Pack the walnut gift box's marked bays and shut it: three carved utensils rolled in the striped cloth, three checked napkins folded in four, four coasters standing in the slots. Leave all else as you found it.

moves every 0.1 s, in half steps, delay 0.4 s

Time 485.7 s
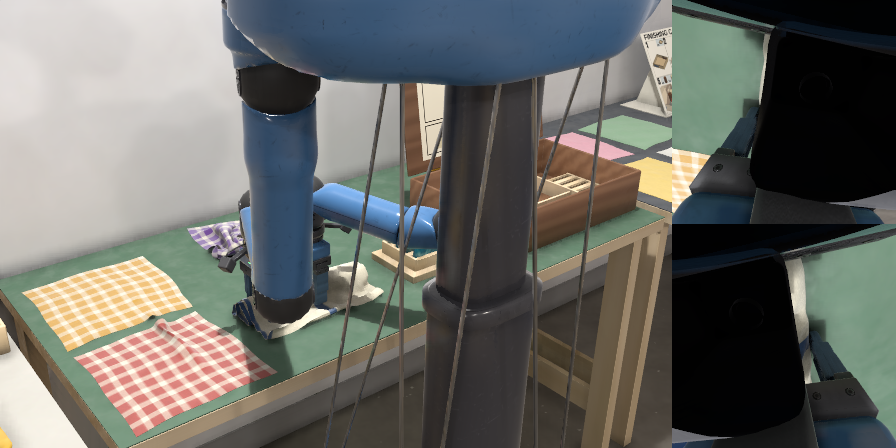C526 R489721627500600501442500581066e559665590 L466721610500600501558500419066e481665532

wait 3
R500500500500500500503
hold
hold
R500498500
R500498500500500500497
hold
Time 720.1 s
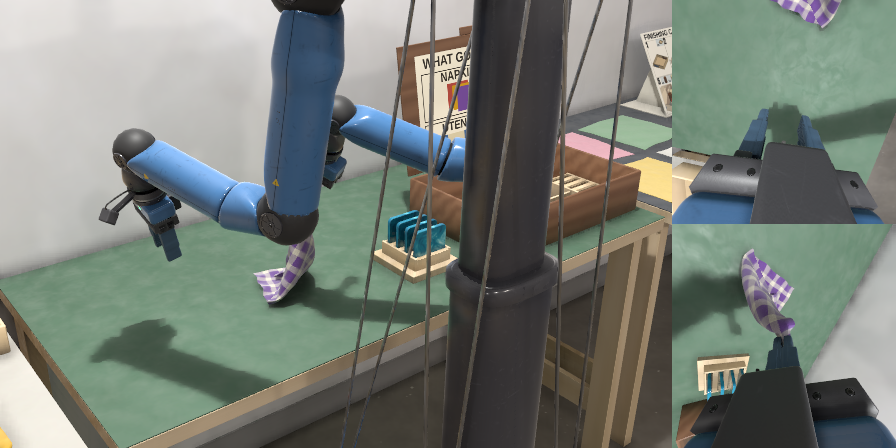C526 R487667636472588539416459534002e579637600 L423679600513595527556515418044e483636543

R500462513511480491500 L518492522510490474500
R500464513511478491500 L519492520510492474500
R500462513511478491500 L520492523510494474500
R500462513511480491500 L521492525513498477500
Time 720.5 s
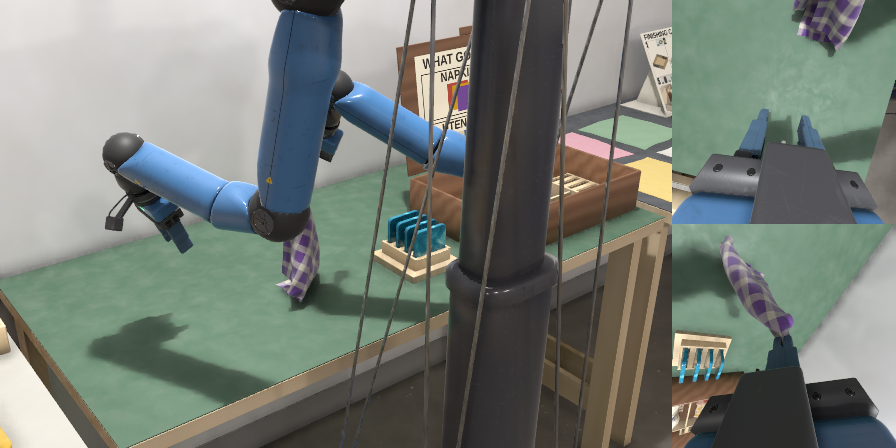C526 R486656640472587541409462517002e574636601 L428678605529589535564509424044e480635545

R500462513511480493500 L521492527517504480500
R500464513511480493500 L523492528517508478500
R500462513511480491500 L523492528517510478500
R500462513511480491500 L521492527519510479500
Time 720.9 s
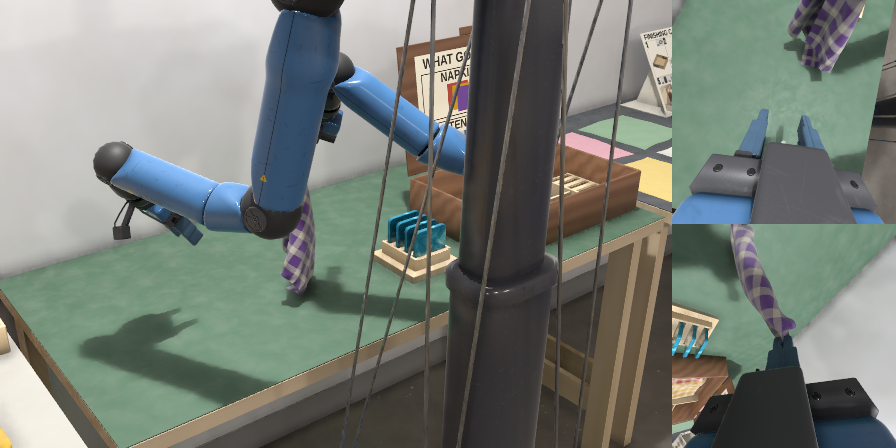C526 R486647642471585543405468498002e571636602 L432676610543579543570501429044e477634546

R501464511511480491500 L521492525519508479500
R501464511511480491500 L523492526517508480500
R500462513511478491500 L523492526517508480500
R500462513511478491500 L521490525519508479500
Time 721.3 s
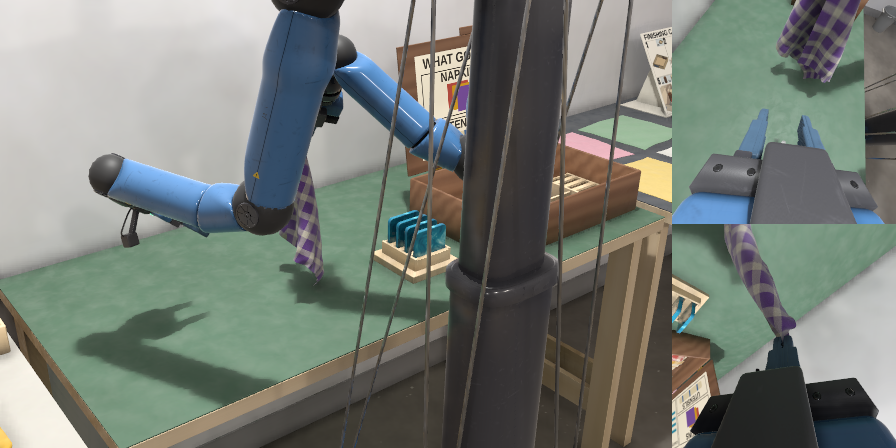C526 R486639645469584545405475481002e568635603 L437674616558565550566498425044e473633548

R500464513511480493500 L520490525519508479500
R499466510511482493500 L518492522516508482500
R500472508509484492500 L515494519513506485500
R500480506506490495500 L510496514510504488500
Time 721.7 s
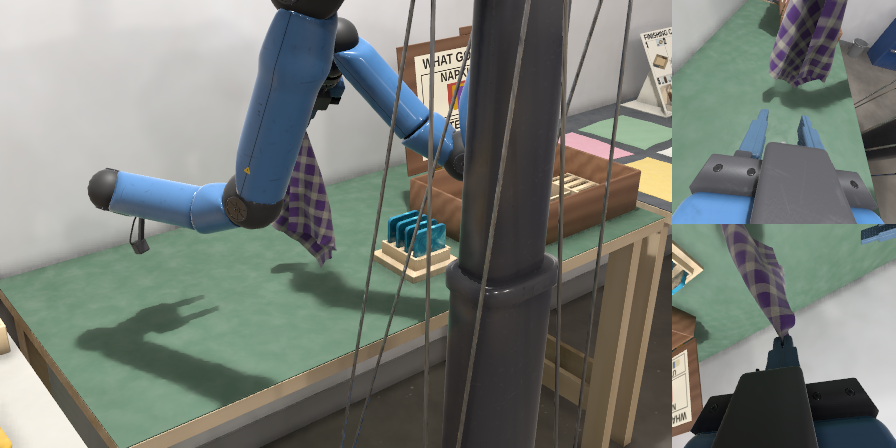C526 R486631648468582547408484464002e564635604 L442673622570547553561498421044e469632551

R501488504503494497500 L506496508506504494500
R502494501 L503496503503502497500
L502498501
hold
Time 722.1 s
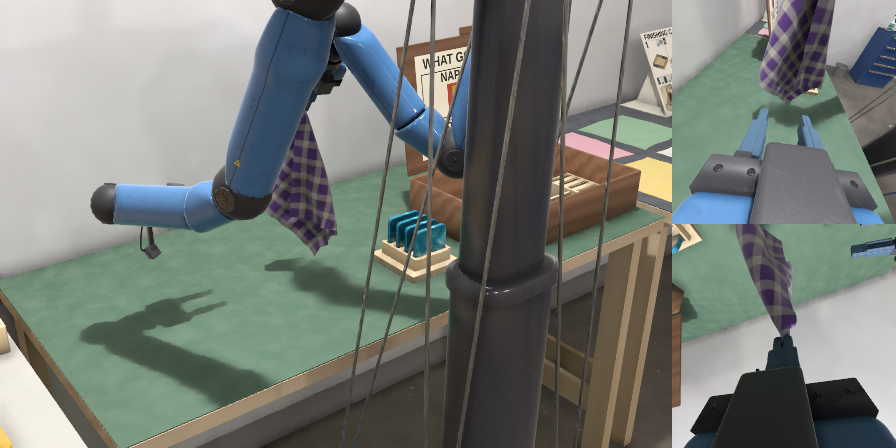C526 R486624650466580549413493451002e560634606 L446671627579530554556500417044e465630555

hold
hold
hold
hold
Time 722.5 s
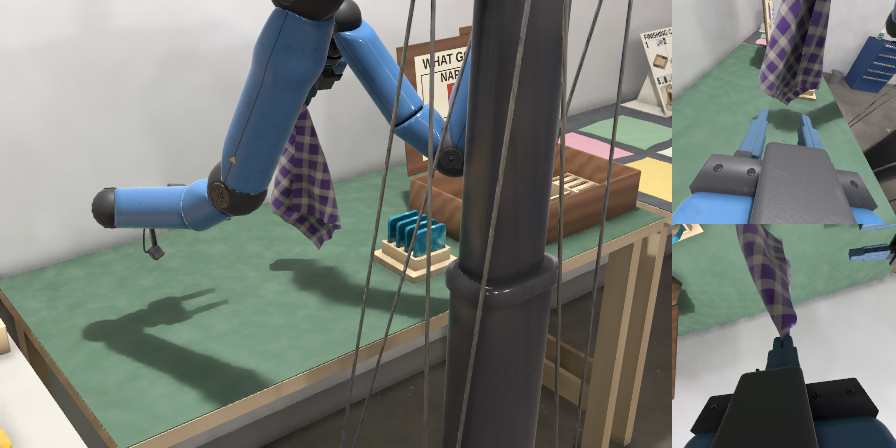C526 R486622651466580549415495448002e559633606 L447671628581525553555501416044e463629556

hold
R500498500
hold
hold
